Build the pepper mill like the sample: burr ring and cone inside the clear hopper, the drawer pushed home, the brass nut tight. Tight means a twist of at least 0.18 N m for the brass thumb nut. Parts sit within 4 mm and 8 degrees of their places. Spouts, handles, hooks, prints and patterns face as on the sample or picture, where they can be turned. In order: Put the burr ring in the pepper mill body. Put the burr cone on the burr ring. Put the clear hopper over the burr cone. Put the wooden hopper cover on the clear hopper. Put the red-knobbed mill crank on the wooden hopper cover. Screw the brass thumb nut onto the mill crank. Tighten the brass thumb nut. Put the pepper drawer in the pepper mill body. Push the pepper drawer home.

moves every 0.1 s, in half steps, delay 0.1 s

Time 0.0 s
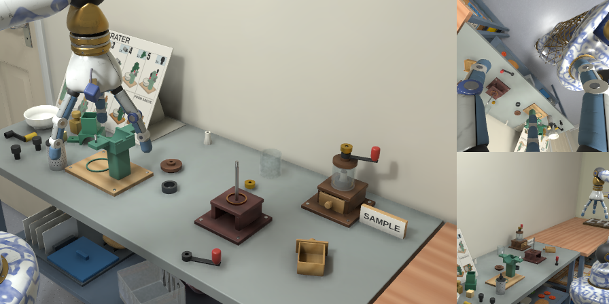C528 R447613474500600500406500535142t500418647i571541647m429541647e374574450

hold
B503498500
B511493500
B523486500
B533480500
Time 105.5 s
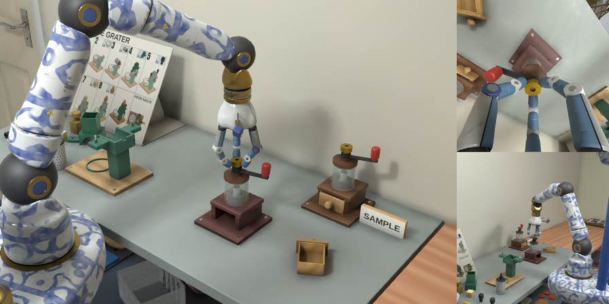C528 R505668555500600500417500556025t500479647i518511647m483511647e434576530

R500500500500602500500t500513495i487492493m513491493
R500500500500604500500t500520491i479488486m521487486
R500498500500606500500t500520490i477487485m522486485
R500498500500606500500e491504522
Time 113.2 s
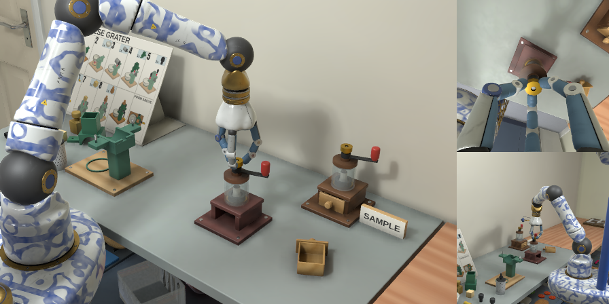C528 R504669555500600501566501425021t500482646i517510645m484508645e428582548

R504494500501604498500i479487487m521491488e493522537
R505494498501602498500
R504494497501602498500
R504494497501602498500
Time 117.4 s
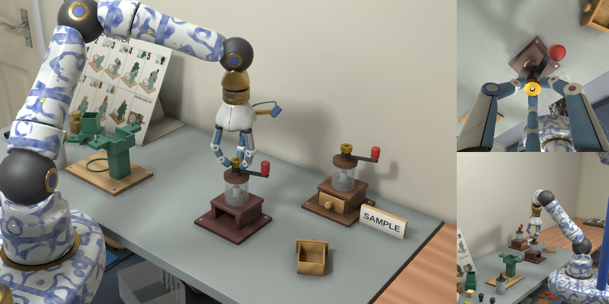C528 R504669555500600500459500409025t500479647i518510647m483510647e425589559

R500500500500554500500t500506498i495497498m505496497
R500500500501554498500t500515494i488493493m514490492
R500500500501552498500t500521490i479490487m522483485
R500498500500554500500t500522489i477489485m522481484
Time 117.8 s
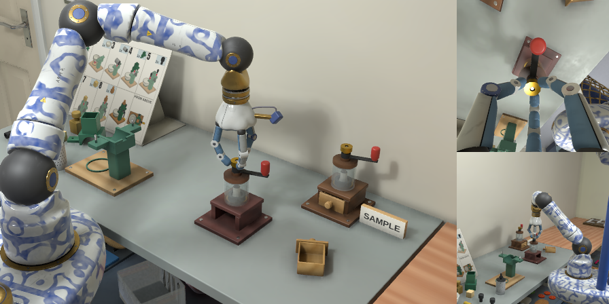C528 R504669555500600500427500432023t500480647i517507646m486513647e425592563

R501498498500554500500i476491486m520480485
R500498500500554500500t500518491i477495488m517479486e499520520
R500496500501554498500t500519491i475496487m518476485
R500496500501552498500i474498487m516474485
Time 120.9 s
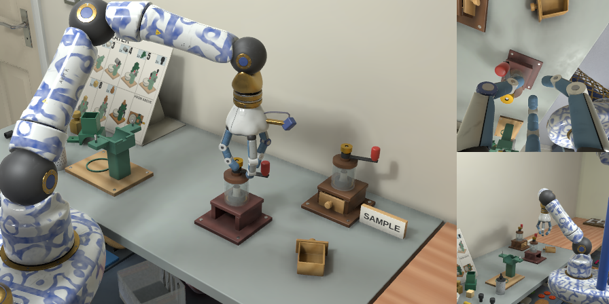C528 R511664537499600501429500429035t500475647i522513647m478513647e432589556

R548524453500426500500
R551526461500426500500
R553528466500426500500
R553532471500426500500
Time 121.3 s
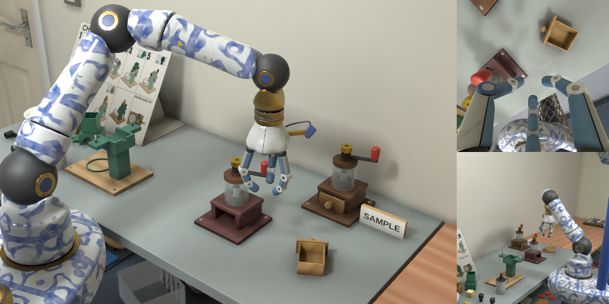C528 R522669527499600501477500403035t500475647i522513647m478513647e444590549

R555534476500426500500
R556538481500426500500
R558544487502426501500
R558552491503426499500e556546477
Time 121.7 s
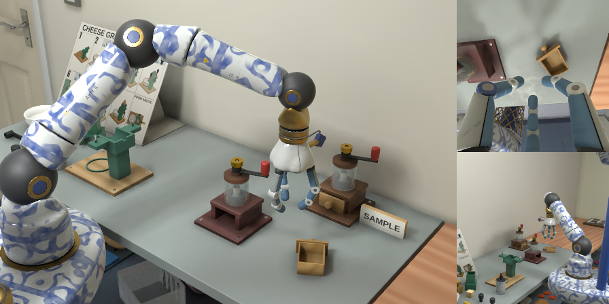C528 R534677522499600500532501405035t500475647i522513647m478513647e456596542

R554558496503432499500
R542562501501440498500
R529554501501458498500
R513542502501474498500
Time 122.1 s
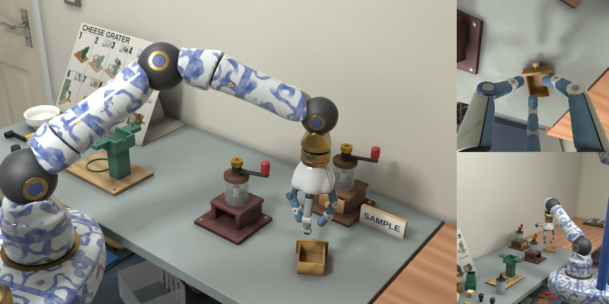C528 R544689522499600501572502430035t500475647i522513647m478513647e467606538

R504526502501488498500
R500510500500496500500
hold
hold
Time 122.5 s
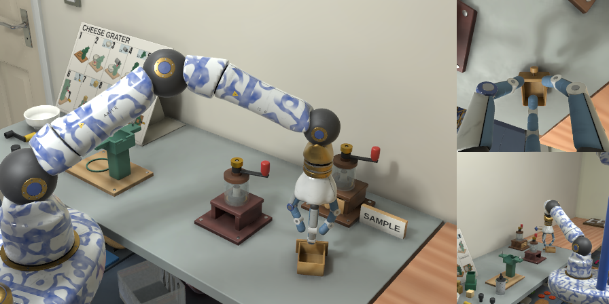C528 R545694522499600501577502437035t500475647i522513647m478513647e470609537

hold
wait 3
R504510502
R505520503501500498500
R505530503
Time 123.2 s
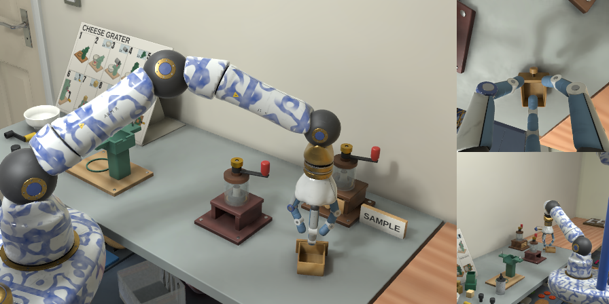C528 R546695522499600501577501436035t500475647i522513647m478513647e470610537

R501534503t500503500i497498500m502498500
R501530503t500505500i495497500m504497500
R500520500t500505500i495497500m504497500
R498510499t500505500i495497500m505498500
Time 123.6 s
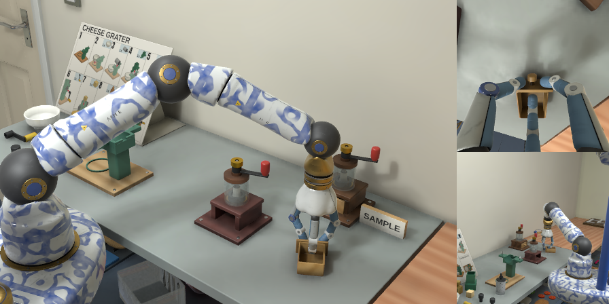C528 R546701523499600501577501436030t500477647i520511647m480511647e472613537

Rt500505500i495497500m505498500
R500500500t500505500i495497500m505498500
Rt500505500i495497500m505497500
Rt500499500i499500499m505497500
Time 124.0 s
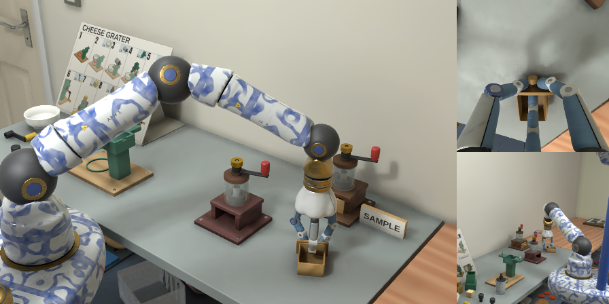C528 R546702522500600501577501436018t500483647i515508647m485509647e472613537

Rt500502499i497498498m502499499
Rt500510495i487492492m511494493
Rt500519491i478487486m519489487
Rt500517491
Rt500514493i481489489
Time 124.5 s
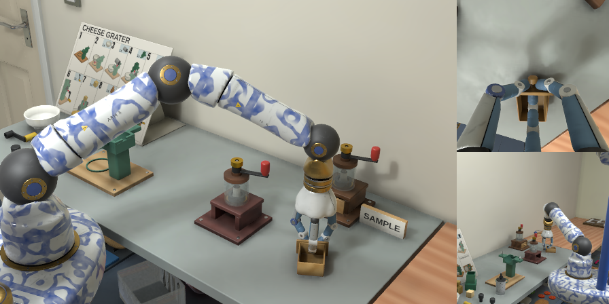C528 R546702522500600501577501436011t500487646i511507646m489507646e472613537

R500498500
R498484499500498500500
R496472494500494500500i482489488
R487470476500480500500
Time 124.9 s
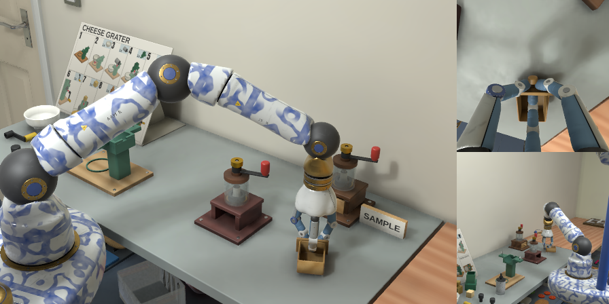C528 R546700522500600501578501437010t500487646i511507646m488507646e471612537

R474474458500466500500
R459476444500448500500t500515492i481489487m519489488
R448480438500436500500t500517491i478487485m521488486
R440482441500428500500t500519489i476486482m523487483
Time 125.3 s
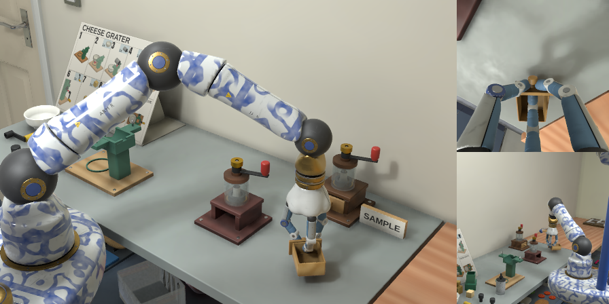C528 R540695513500600501593500463010t500487646i511507646m488507646e468604533

R437486453499426502500i475485482m524486482
R434488467499426502500
R431490477499424502500t500519489
R429492489499424502500e454454481
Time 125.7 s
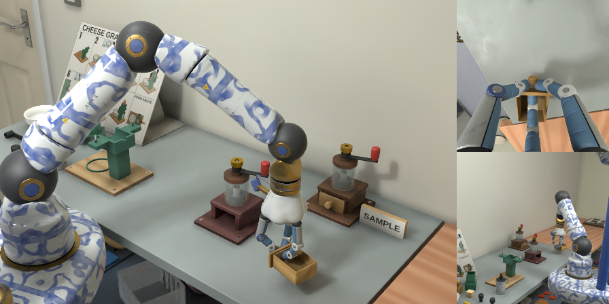C528 R526693504500600501598499518009t500487646i510506646m488506646e460592525

R429494503499426502500e454458486
R432496515499426502500e452462485
R435496523502426501500e454466486
R437498531502424501500
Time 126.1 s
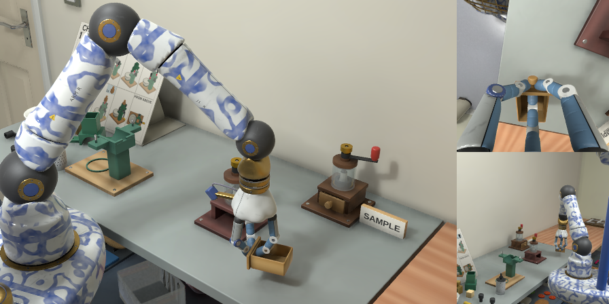C528 R511692505500600501574499568009t500487646i510506646m488506646e449582521

R438500538499424502500
R439502546499426502500
R441504551501426503500
R445508557502426501500
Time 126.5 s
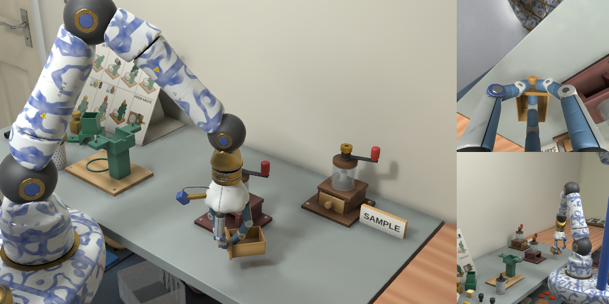C528 R497692514500600501526499597009t500487646i510506646m488506646e439576519

R445510562502430501500
R449514562500438500500
R460518554500450500500
R476522535502468501500t500517491i479488485m522488485
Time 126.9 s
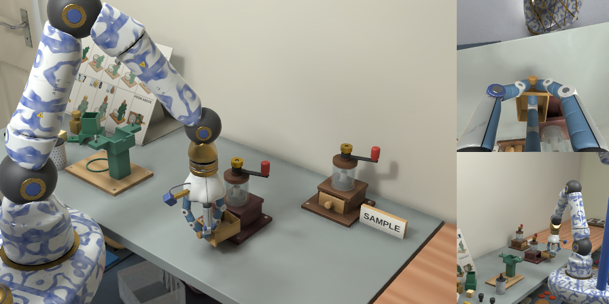C528 R486695526500600500477500597009t500487646i510506646m488506646e433573519

R489522517502484501500t500515492i481489487m520490487
R497514505t500513493i483490489m518491489
hold
R500500500500500500500m517490489
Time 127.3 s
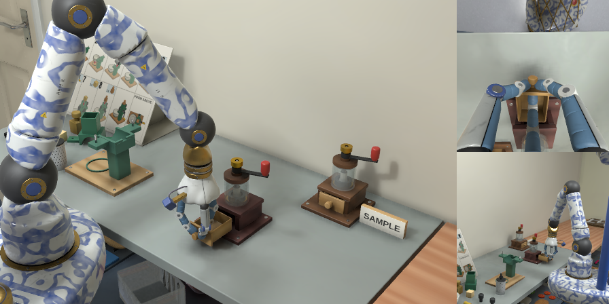C528 R484699530500600501466499594009t500487646i510506646m488507646e434574521

hold
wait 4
R499500502
R502502505496498500500
R502504510493496501500
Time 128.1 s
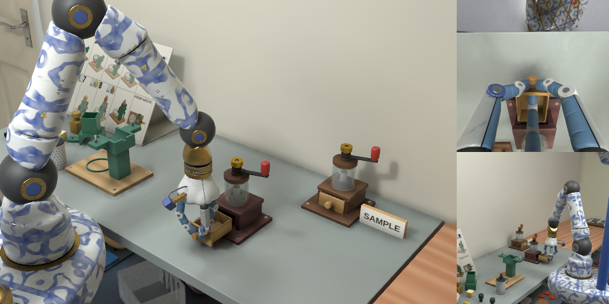C528 R484699530500600501466499594009t500487646i510506646m488506646e434574521

R503504513495496502500
R504504509497496501500
R507502508
R506500510
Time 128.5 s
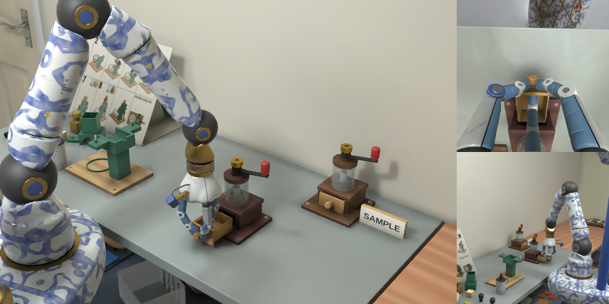C528 R485700532499600497463502593009t500487646i510506646m488506646e435575524

R504500509
R507500508501500498500
R509500509t500515492i481490488m519490488
R508500511t500517491i479488486m521489486
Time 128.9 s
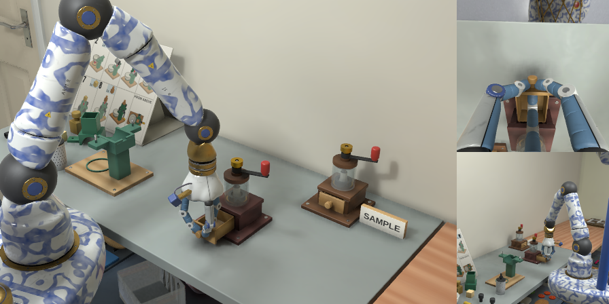C528 R486700533500600497463502593009t500487646i511506646m488506646e436576524

R510502512t500519489i477487483m523487483
R510502512i475487482m524487483
R508502511501500498500
R508500511
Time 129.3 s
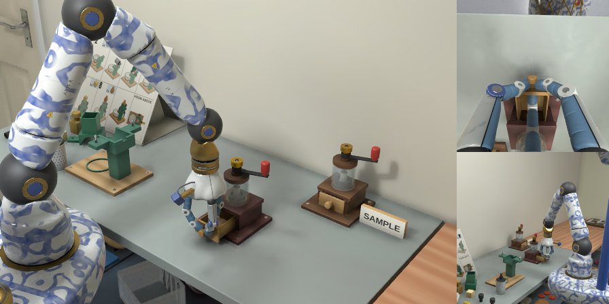C528 R488700535500600497463502593009t500487646i510505646m489506645e437576525

R510500512
R510500512
R510502512503500499500
R509502509
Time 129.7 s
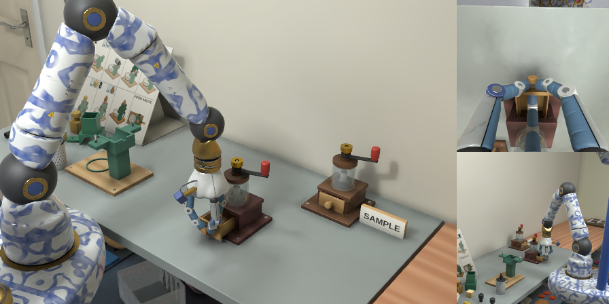C528 R489700537500600498463502593009t500487646i510505646m489506645e438577526

hold
R503500504
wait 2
R500500500t500510495i487493492m513493493
R500500500500498500500t500501500i499500500m501500500
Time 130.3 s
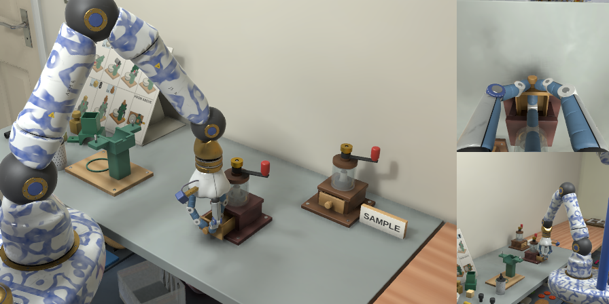C528 R490700538500600499463502593009t500487646i510505646m489506645e438577526

Rt500499500i501500500m499500500
R500498500500502500500t500499500i501500500m499501500
R500482500t500498499i502501499m499501499
R498466499t500497499m498501499
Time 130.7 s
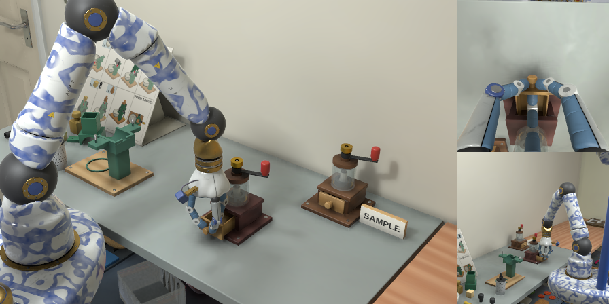C528 R490700538500600499464501593014t500484647i513506646m486507646e438577526

R496464494500508500500t500497499i503502499m497502499
R492474489500522500500t500501501i499500501m498502501
R489484486500542500500m498502501
R486492484501558498500t500503501i497499501m498502501
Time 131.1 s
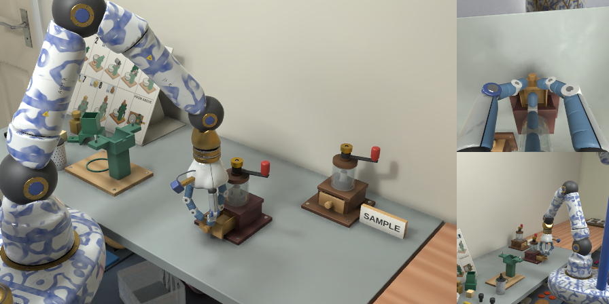C528 R488693536501600499474501597019t500483646i514508646m484509646e433574524

R485498481501570498500t500505500i496498500
R486500479502574501500t500505500i495498500
R485504481502574501500t500505500i495498500
R487508482500572500500t500505500i495497500
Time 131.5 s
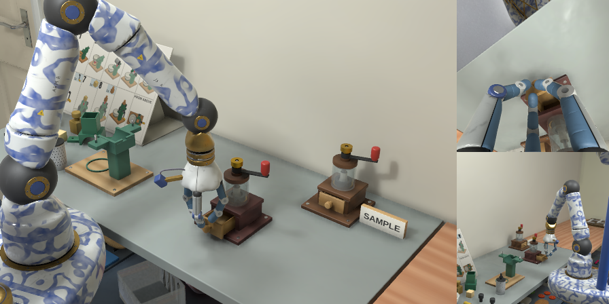C528 R485693532500600500526500597013t500488647i510506647m482510646e430573523

R489512486500562500500t500505500i495497500
R495516493500548500500t500505500
R497524496500528500500t500504498i495497497m505497498
R501530503t500505497i494496496m506496498
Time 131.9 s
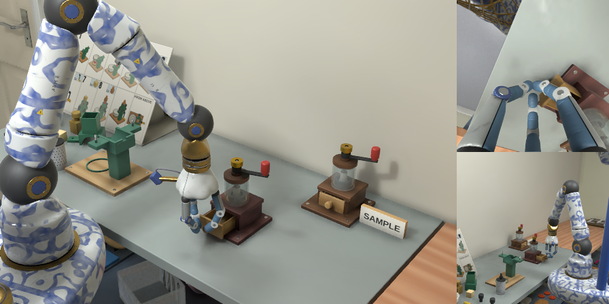C528 R483696530500600500563500578007t500493647i506504648m482510646e430573524

R509526509503502499500t500503499i498498499m503498500
R514516516504500496500m502499501
R517508520505500494500m502499502
R518504522508498493500i498498499m503498501
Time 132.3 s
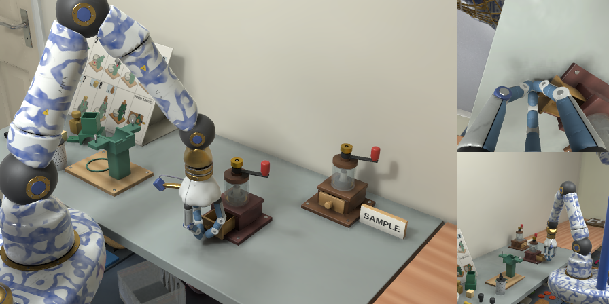C528 R485701532502600502564497576003t500492648i506503647m487508646e434575526

R521502524511498492500i497499498m501500499
R521502524511500492500t500506497i494498497m503499498
R521502524509500491500t500506497m503499498
R520502523508500493500i493499497m504499498
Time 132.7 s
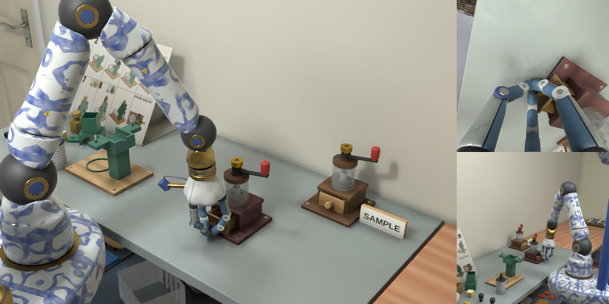C528 R489701537507599509564489576003t500492648i507501647m487506646e436576526

R517500520507500495500
R514500516504500496500t500505497i494499497
R513500513504500496500i494500497
R512500513
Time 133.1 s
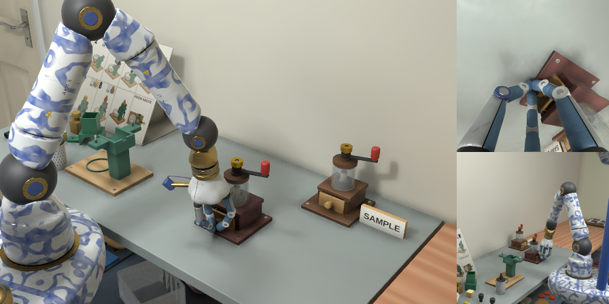C528 R492702540510599513563484576002t500492648i506502647m488505645e437576525

hold
Rt500504497
Ri495501497
hold
Ri495502498
Rt500504498
R503498504
R495494493
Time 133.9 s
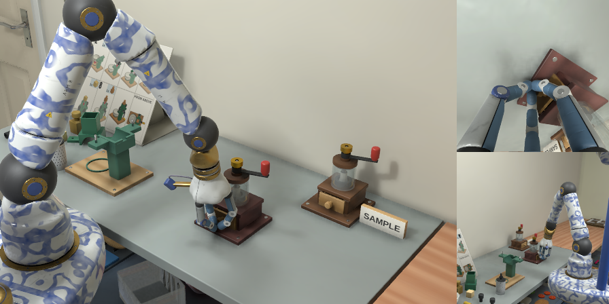C528 R493702541511598514563482575002t500491647i506501646m489504645e438576525

R483486480497500501500i496502499
R472470466496500503500t500503498i496501498
R464452460496500504500t500501499i498500499m500501500
R465432458492500507500t500483506i514508506m487508506
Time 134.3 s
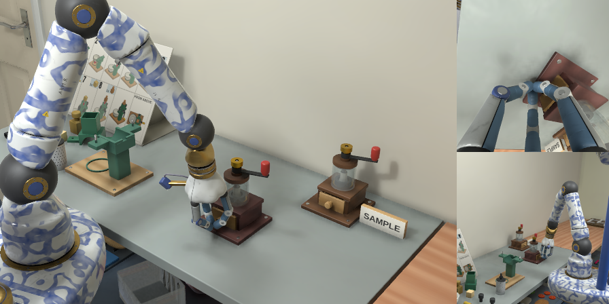C528 R489699537510599512563484576001t500493646i505505646m490505645e433574522

R468418462491500509500t500452508i545526508m459523508
R474410471491500509500t500437503i563536500m444532501
R480406477491500509500t500444494i552529494m454527495
R487414485491498509500t500468492i528515491m474515493
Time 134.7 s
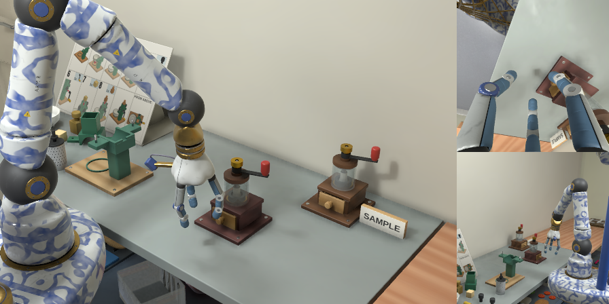C528 R482682529506600507564491576088t500448654i544528655m455526653e418568514

R493426492492498507500
R496444498t500497498i501500498
R500462500496500503500i502500498
R502480501i503501497
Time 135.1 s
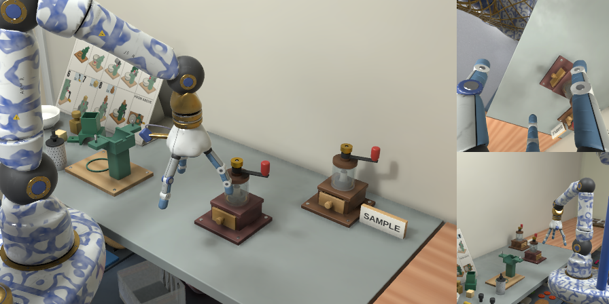C528 R480667526502600502564497577142t500417646i568541649m430541647e410567508

R502494501499500502500
R500500500t500501500
Ri502501498
Ri501500499
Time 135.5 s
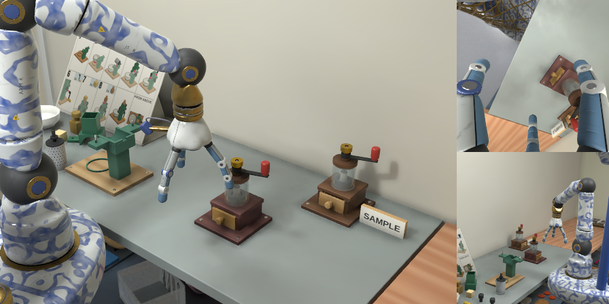C528 R480664526501600501564499577142t500417646i570541647m429541647e409567508

hold
hold
hold
hold
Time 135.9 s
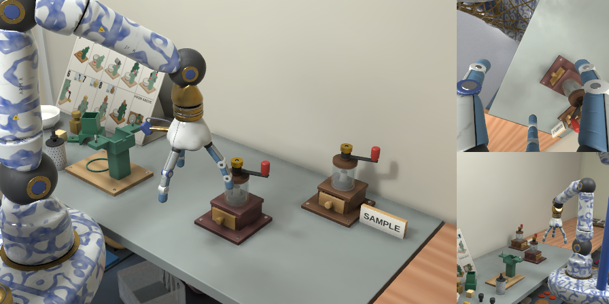C528 R480664526501600501564499577142t500418646i571541646m429541647e409567508

hold
hold
hold
hold
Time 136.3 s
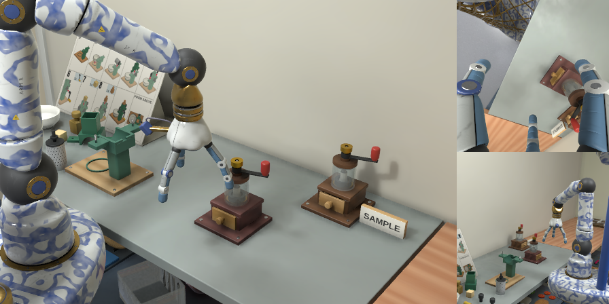C528 R480664526501600501564499577142t500418646i571541646m429541647e409567508

done
